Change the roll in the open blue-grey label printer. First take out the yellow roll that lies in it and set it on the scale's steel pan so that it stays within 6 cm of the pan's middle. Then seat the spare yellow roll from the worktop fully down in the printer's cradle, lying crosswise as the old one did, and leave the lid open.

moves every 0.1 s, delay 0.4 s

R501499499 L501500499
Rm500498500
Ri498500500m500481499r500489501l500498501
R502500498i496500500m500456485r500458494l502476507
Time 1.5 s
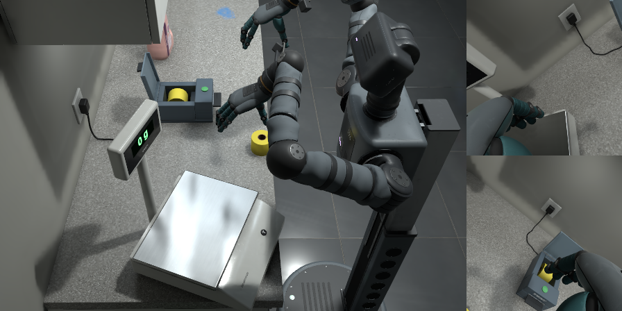C547 R523694540500600500400500500096t515488623i521606624m504606625r487607622l472604602e597678571 L506711478500600500600500501096t515512623i521394624m504394625r487393622l472396602e527675411

Ri495500500m502444462r502436467l506446496
Rm502457456r503447447l507438468
Ri498500500m502481467r502475452l504461454
Rl501488464
Rm500499493l501500483
Ri499499500m500500496r500500498l501500495
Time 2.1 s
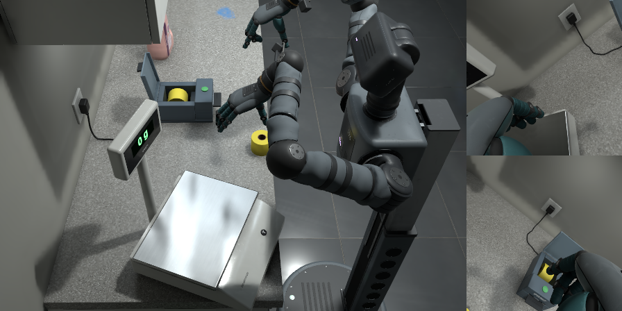C547 R523694540500600500400500500076t515488623i517605624m505554601r488552605l476565606e597678571 L506711478500600500600500501096t515512623i521394624m504394625r487393622l472396602e527675411

R497505503499502502500t500506501i499494501l501500496 L503490498501500502500e505491498
R490513509498506504500t500511501i500489501 L504476496502501504500e514478494
R483521515496510506500t500512501i500486501 L505464496503502506500e522469491
R476527519494513507500t500513500i500487500 L505458495503502507500e527468490
R472529520494515507500t500513500i500487500 L506456495504501507500e523475492
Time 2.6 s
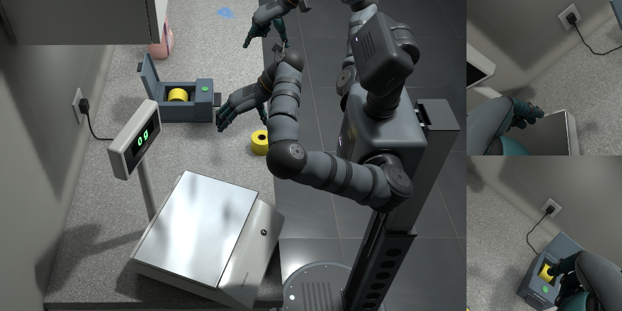C547 R523694541500600500400500500071t515488623i515604624m506544575r490540567l479539561e597678571 L506711478500600500600500501096t515512623i521394624m504394625r487393622l472396602e527675411

R470529519495516506500t500513500i500494500 L506456495504501507500e517484495
R469528518495516505500t500507500i500494500 L506457494504502507500e514487496
R468527519494517504500t500505500i500496500 L506457494503502508500
R470524517495516504500t500503500i500495500m500500499r500501499 L506462495503501507500
R474521515496515503500t500513499i501486499m500500497r500501498l500500498 L506471497502501505500
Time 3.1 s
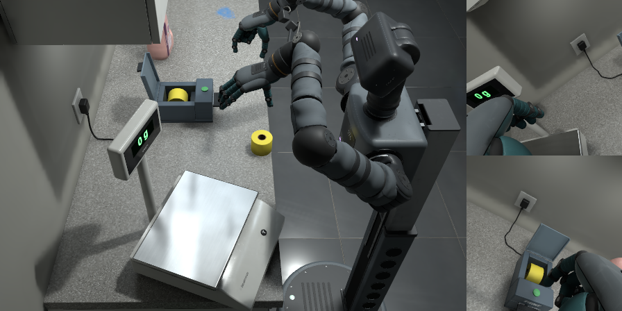C547 R509707550487599491403490523042t515507624i515584625m506544575r490540566l479539559e593692576 L508690476488599506599512498096t515512623i521394624m504394625r487393622l472396602e538661407

R475519513496515502500t499500500i500498500m500499500r500501500l500499500e457554500 L505477497502501504500
R474520513495516501500t500498500i500503500l500500501e455552493 L503487498
R471520512496517501500r500500501e459538488
R471521511497518500500e464527486
R472520509497518500500 L502500498
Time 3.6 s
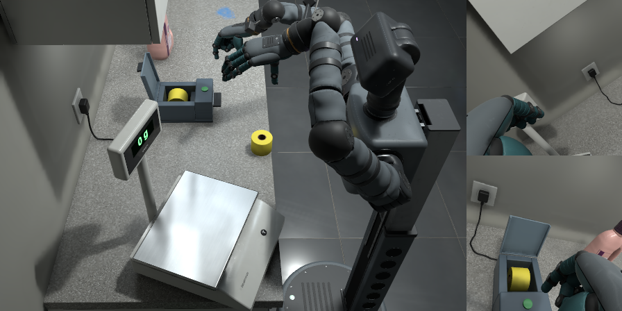C547 R492721560478597486415488551025t515519624i516573625m506544573r490540565l479539558e583702578 L510669475477597512597524496096t515512623i521394624m504394625r487393622l472396602e545655405

R473519508497518500500
R474519508497518500500
R475519507498518500500
R475518506498518500500
R477518505498519500500
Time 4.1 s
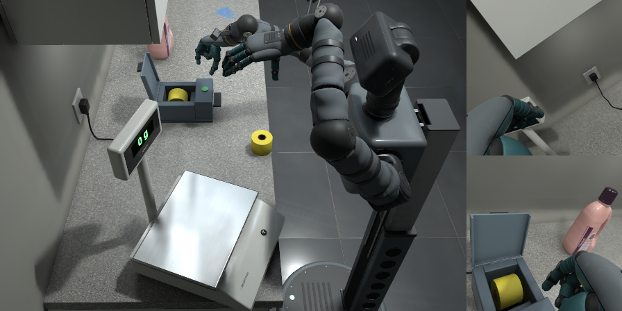C547 R475732566473595486436493577032t515514624i515579625m506543574r490541566l478539560e562722572 L510667475476596513597525497096t515512623i521394624m504394625r487393622l472396602e546654405

R479519504499519500500
R480519503499518500500
R481519503499518501500
R483520502499518501500
R485519500499517501500
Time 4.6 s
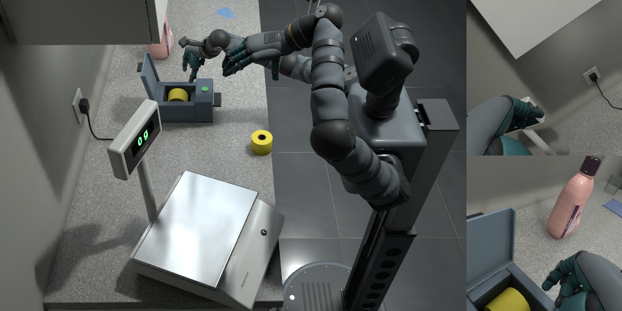C547 R461743570470595491466498594032t515514624i515579625m506543574r490541566l478539560e546727561 L510667475476596513597525497096t515512623i521394624m504394625r487393622l472396602e546654405

R492510499500510501500
hold
hold
hold
R502500499
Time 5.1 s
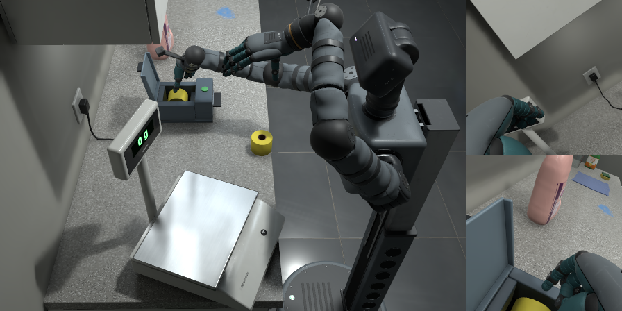C547 R450754572468595499498501600032t515514624i515579625m506543574r490541566l478539560e533727548 L510667475476596513597525497096t515512623i521394624m504394625r487393622l472396602e546654405

R502500498 L501500497
R503500497
R503499498 L502499497
hold
L502499499
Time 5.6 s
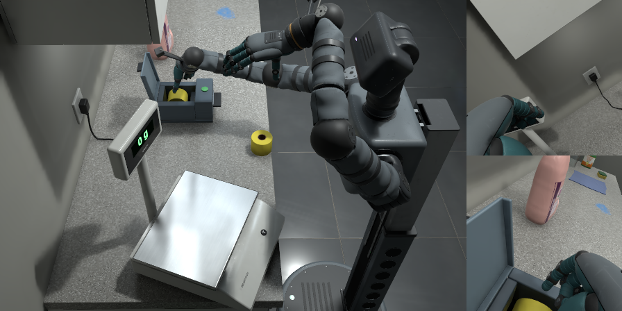C547 R450754572467594499499500600032t515514624i515579625m506543574r490541566l478539560e532727547 L510667475476596513597525496096t515512623i521394624m504394625r487393622l472396602e546654405

hold
R502503499
R503511499500501500500
R504517499
R503517499
R502513499
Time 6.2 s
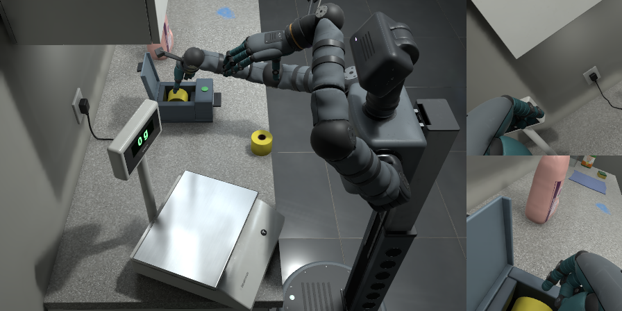C547 R450754572467594499499500600032t515514624i515579625m506543574r490541566l478539560e533727547 L511667474476596513597525496096t515512623i521394624m504394625r487393622l472396602e547654405

R502509499
R502508499501500500500
R502506500
R502505500t499502500
Rt499502500
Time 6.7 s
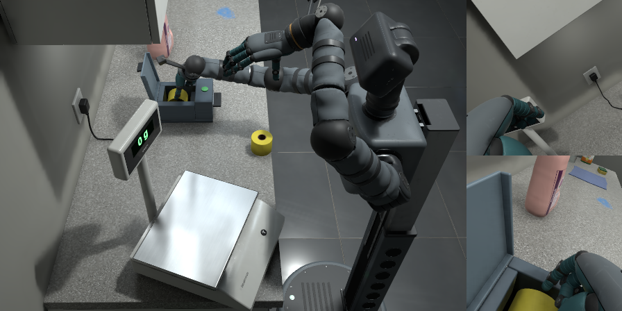C547 R451761572467594500500500600033t515513624i515579625m506543574r490541566l478539560e534731547 L511667474476596513597525496096t515512623i521394624m504394625r487393622l472396602e547654405

Ri499502500
Rt499503500
R502504500
Rt500511499i500491499m500501499r500500499l501500499
Rt501522496i502479496m500500497r500500497l501500497
R502504501t503533492i504468492
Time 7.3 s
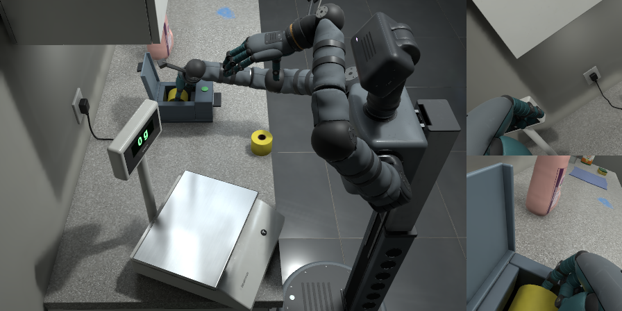C547 R451763572467594501499499600033t515513624i515579625m506543574r490541566l478539560e534732547 L511667474476596513597525497096t515512623i521394624m504394625r487393622l472396602e546654405

Rm500500497r500500497
Rt502533492i503469492m500500497r500500497l501500497
Rm500500497
Rm500500497r500500497
Rm501500497r500500497l500500498
hold
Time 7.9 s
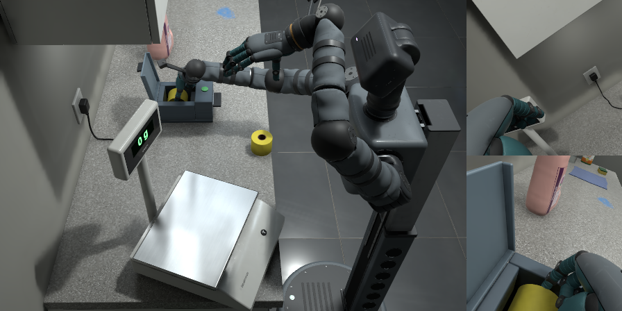C547 R451764572467594500500499600031t516514624i517577625m506543571r490540563l479539557e534732547 L511667474476596513597525496096t515512623i521394624m504394625r487393622l472396602e546654405

R502500500m500500497r500501497l500500498
R502492500
R502480500m500500497l500501498
R502465499
R502457494500498500500m500501498r500501499
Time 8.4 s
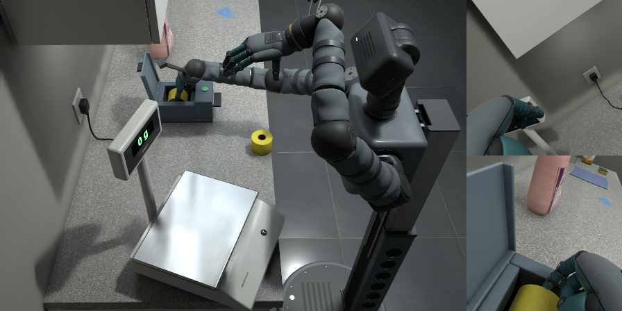C547 R451763572467594500499499600031t515514624i515577625m507543567r490540559l479540553e534732547 L511667474476596513597525496096t515512623i521394624m504394625r487393622l472396602e546654405

R501454487499495500500e492478500
R500460475498492500500m500502499l500501499
R501472462498488501500r499501499
R501482451499484502500
R503487447500483502500
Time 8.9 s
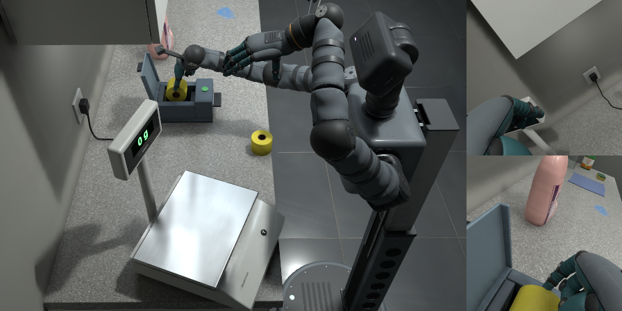C547 R451749571467595499497500600031t515515624i514577625m506544563r490542557l478540551e533727547 L511667474476596513597525496096t515512623i521394624m504394625r487393622l472396602e547654405

R504489447499484502500
R505491447499484502500e496504492
R506493447499483502500e496503492
R507494447499483501500
R507495447499483501500
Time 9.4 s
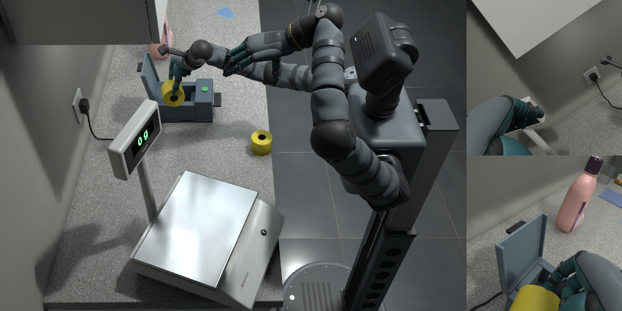C547 R451736547467594489471501596032t515515624i514577625m507546562r490542556l478541551e531725546 L510667474476596513597525496096t515512623i521394624m504394625r487393622l472396602e547654405

R508496447499483501500
R509497447500483500500
R509497447500483500500t501533491r500501500
R510498447499482501500
R511499447499483501500e494501483
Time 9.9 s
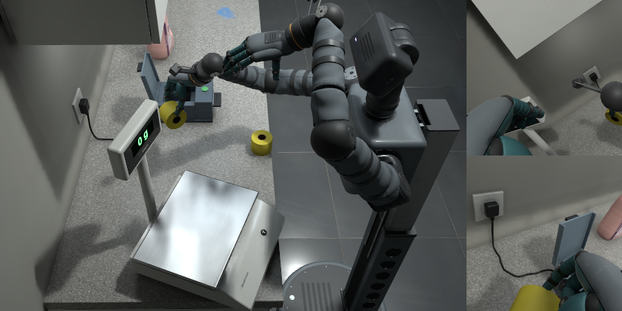C547 R454733517469592477442501582032t515515624i514577625m507546562r490543556l478541551e529727541 L511667474476596513597525496096t515512623i521394624m504394625r487393622l472396602e547654405

R511500447500484500500 L502500499
R512499448500485500500t503532492i505468491
R513500448500486500500
R514500447500487501500e494492481
R516500447500488501500e492482486
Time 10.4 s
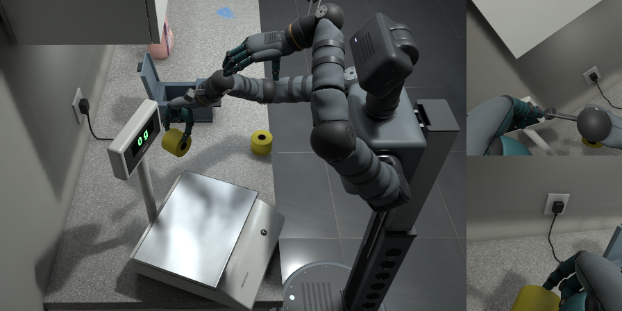C547 R459733487478592469419501559031t513515624i514578625m507546562r490543556l478541550e525729531 L510667474476596513597525497096t515512623i521394624m504394625r487393622l472396602e547654405

R517501449501490500500e492478485
R517501450501491499500e492474480
R518500450501492499500e494474477
R518501456501493499500e497483475
R516502464501494500500e499491475
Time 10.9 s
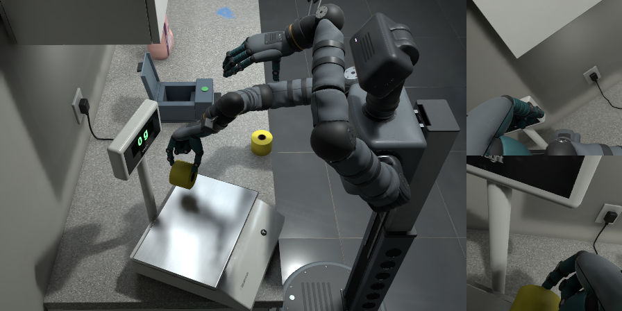C547 R468734455487593465406500535031t513515624i515578625m507546562r490543556l478541550e520723517 L511667474476596513597525497096t515512623i521394624m504394625r487393622l472396602e547654405

R511502477501496500500
R506501491
hold
R501499502t505532492
hold
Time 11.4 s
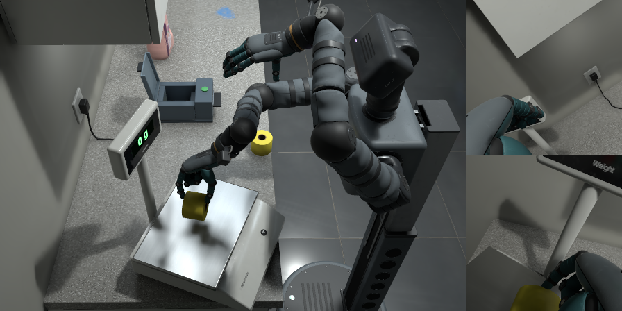C547 R476735434492594467403500524031t513515624i515578625m507546562r490543556l478541550e519715507 L511667474476596513597525497096t515512623i521394624m504394625r487393622l472396602e547654405

R501502501
R501510501
R501514501
R502511500
R502505500
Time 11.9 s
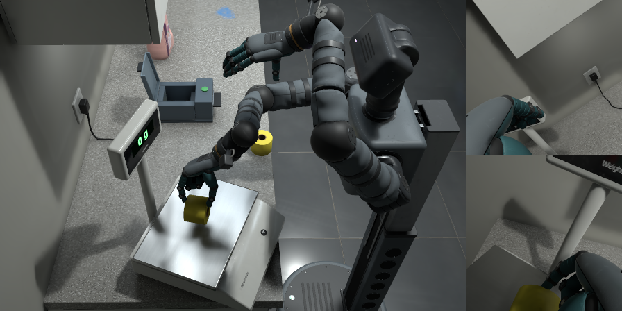C547 R476736433492594467403500523031t515515624i515578625m507546562r490543556l478541550e519715505 L511667474476596513597525497096t515512623i521394624m504394625r487393622l472396602e547654405

hold
R501500501
hold
hold
hold
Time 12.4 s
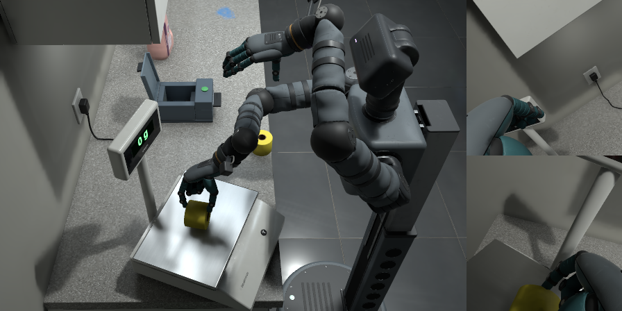C547 R476741433492594467403500523031t515515624i515578625m507546562r490543556l478541550e519718505 L511667474476596513597525497096t515512623i521394624m504394625r487393622l472396602e547654405

hold
R501498502
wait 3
R501500501t502518497i502482497
R501501501t500502500i500498500
R502500501t500499500i500501500
R502498501t500499500i500501500
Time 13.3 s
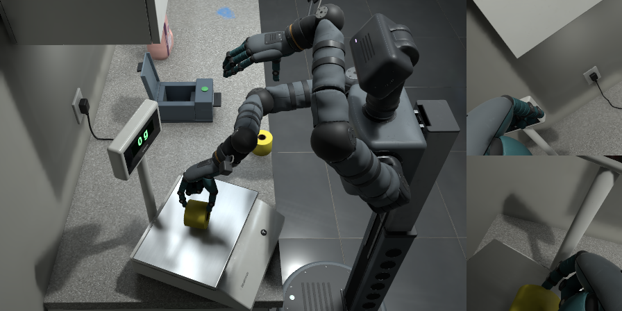C547 R476741433492594467403500523031t515515624i515578625m507546562r490543556l478541550e519718506 L511667474476596513597525497096t515512623i521394624m504394625r487393622l472396602e547654405

Rt500499500i500502500
Rt500498500i500502500
Rt500492500i500508500m500499504r500499502l500500502
Rt501494500i500506500m500498507r500498506l500499503
Rt501497500i500503500m500498508r500499504l501498506
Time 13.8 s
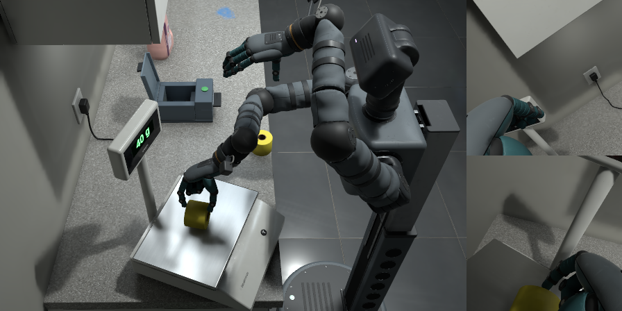C547 R476741433492594467403500523035t515513624i515580626m507546562r490543556l478541550e519718506 L511667474476596513597525497096t515512623i521394624m504394625r487393622l472396602e547654405

R501497500m500499507r500497504l501499503
R501487500t500501500m500500505r500498504
R502476502l500500502
R503465505e498477501
R502464509500499500500m500500501r500500502e497470509
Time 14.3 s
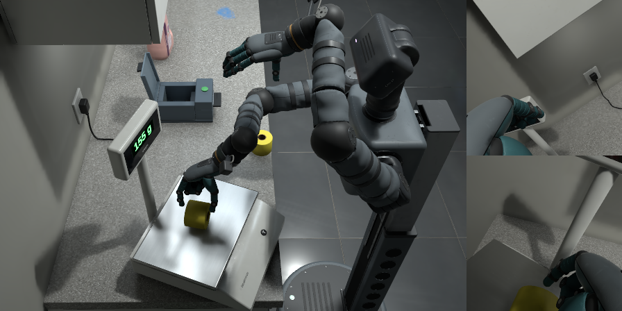C547 R476741433492594467403500523043t515507625i515586626m507543570r490542561l478540555e519718506 L511667474476596513597525497096t515512623i521394624m504394625r487393622l472396602e547654405

R498481516498495500500l500500502
R495502525495491498500r500501501
R497517536493488497500r500501501
R501523543493487497500l501500501
R506522547493488497500
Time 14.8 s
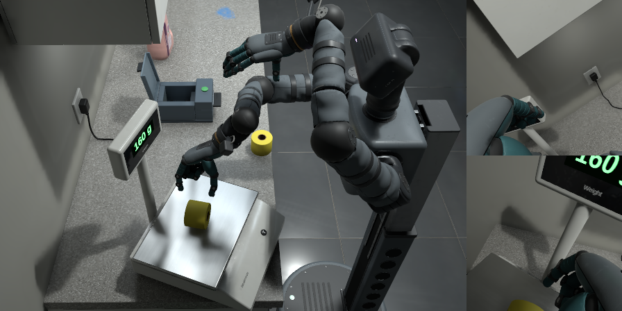C547 R476726436493594466402500521042t515508625i515586626m507543574r490539565l478540557e518708506 L511667474476596513597525497096t515512623i521394624m504394625r487393622l472396602e547654405

R510518548493489497500
R513515548493490496500
R515514548493491496500
R516513547493491496500
R516512547494492497500
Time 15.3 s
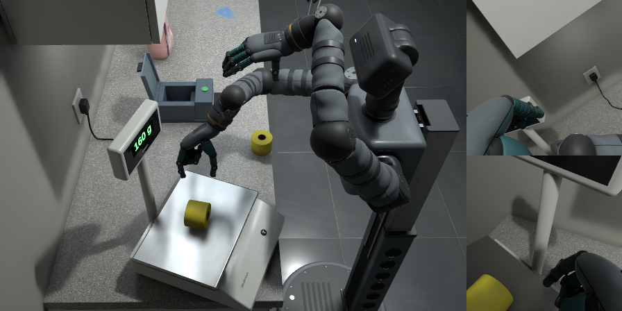C547 R477736457507589454400507499042t515508625i515586626m507543574r490540566l479540559e523720532 L510667474476596513597525496096t515512623i521394624m504394625r487393622l472396602e547654405

R517512547494492497500
R518512546494492497500
R518512546493493497500
R519513545493493497500
R520513545493493497500
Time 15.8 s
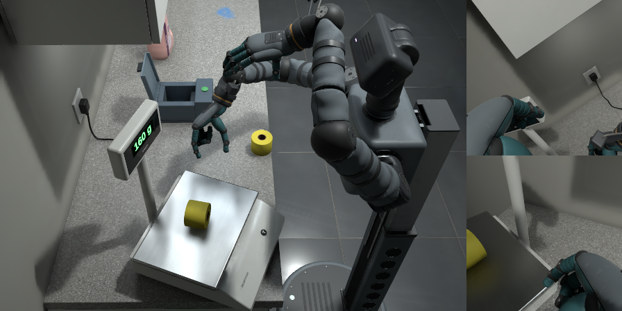C547 R485743484520581446403512481042t515508625i515586626m507543574r490540566l479540559e541728557 L511667474476596513597525496096t515512623i521394624m504394625r487393622l472396602e547654405

R521514544493493497500
R522515543493494498500
R522516543493494499500
R522519542492494499500
R523523540491494500500
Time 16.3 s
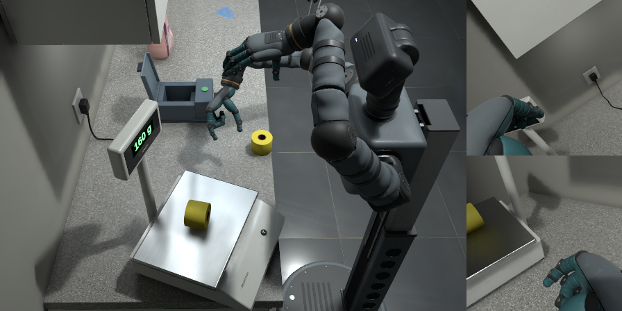C547 R496750510532572438407513467042t515508625i515586626m507543574r490540566l479540559e562727571 L511667474476596513597525496096t515512623i521394624m504394625r487393622l472396602e547654405

R523528536491495501500
R521531530491496502500
R518531519492497503500
R513526509494498503500
R507514503
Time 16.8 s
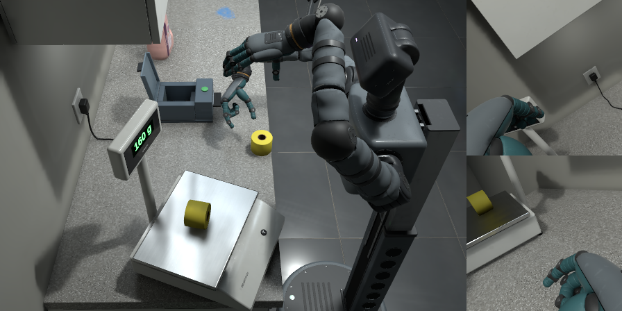C547 R508760533540561431411508456042t515508625i515586626m507543574r490540566l479540559e574724575 L511667474476596513597525496096t515512623i521394624m504394625r487393622l472396602e547654405

hold
hold
hold
hold
hold
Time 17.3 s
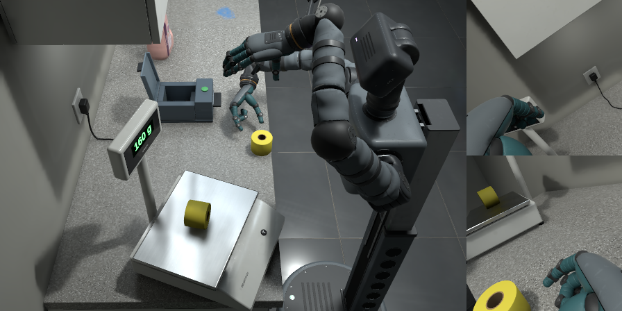C547 R514773542540554426412499452042t515508625i515586626m507543574r490540566l479540559e576731573 L511667474476596513597525496096t515512623i521394624m504394625r487393622l472396602e546654405

R501499497
hold
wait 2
Rt505490501i504505500m499499495r500499496l500499497
Rt506492501
Rt505491501i504504500m499499495r500499496l500499497
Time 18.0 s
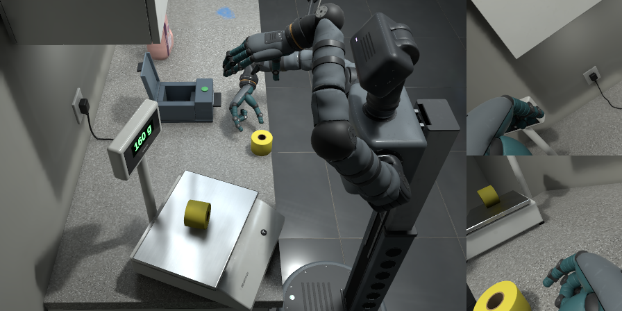C547 R514773541540555426412500452042t515508625i515586626m507543574r490540566l479540559e576731573 L511667474476596513597525496096t515512623i521394624m504394625r487393622l472396602e547654405

Rt502491499i503501500m500499496r500499496l501499497
Rt500493499m500499496r500499496
Rm500498496r500499497
hold
Rm500499498
hold
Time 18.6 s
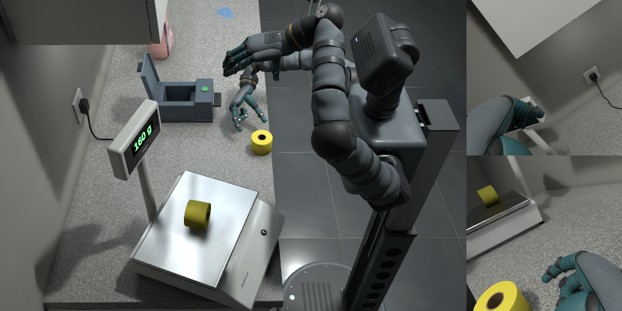C547 R514773541540555426412500452055t521496626i520590626m506542568r490539562l479538556e576731573 L511667474476596513597525496096t515512623i521394624m504394625r487393622l472396602e547654405

hold
R507506485e505497501
R513512473e510496503
R515512471e512498502
R513508476e508497502
R510505482
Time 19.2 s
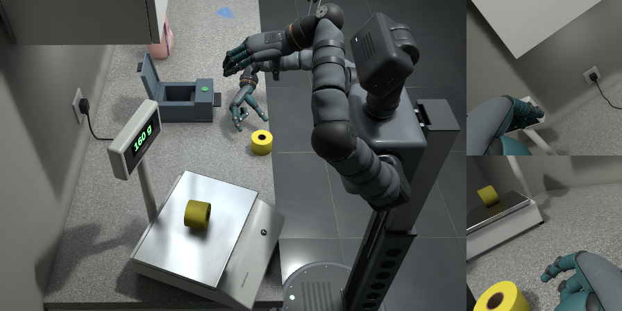C547 R514773541540555426412500452058t520492625i521590626m506540564r490538559l479538554e576731573 L511667474476596513597525496096t515512623i521394624m504394625r487393622l472396602e546654405

R507503488
R504500494
hold
hold
hold
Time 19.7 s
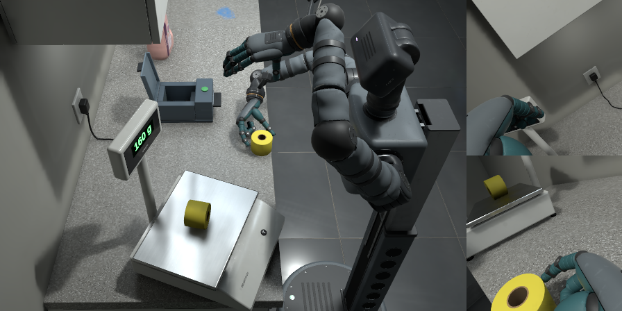C547 R520778528540555426412500452058t520492625i521590626m506540564r490538559l479538554e581729574 L511667474476596513597525497096t515512623i521394624m504394625r487393622l472396602e546654405

Rt498503500
Rt497514502
Rt497524503
Rt498523502
Rt499521501
R501500498t499521500
Rt498521499i499496500
